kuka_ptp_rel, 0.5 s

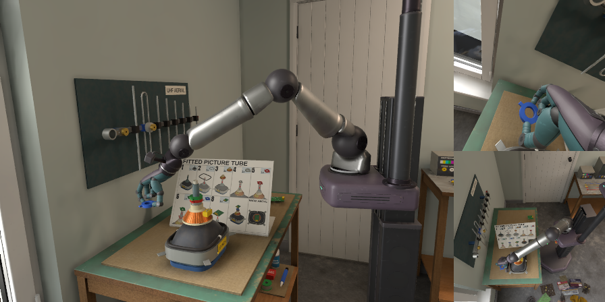R joints -39 56 -26 68 -5 27 61, 711 254 198, 8 18 -98, 92 -39 0, 24, tips 16 20 106, 16 74 107, 6 45 64, -10 42 57, -22 41 52. Torso joints 761. Base. Camera 243 1130 552, 22 -96 -18, -98 -22 -3

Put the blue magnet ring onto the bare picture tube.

PTP_REL {A1 14.02, A2 -19.64, A3 17.68, A4 16.75, A5 1.53, A6 -3.58, A7 -26.86}
GRIP(9.3)
SET_thumb({thumb_x 0.0, thumb_y 0.9, thumb_z 0.2})
SET_index({index_x 0.4, index_y -1.2, index_z -0.4})
SET_ring({ring_x 0.1, ring_y -0.6, ring_z 1.0})
SET_little({little_x -0.3, little_y -0.1, little_z 1.2})
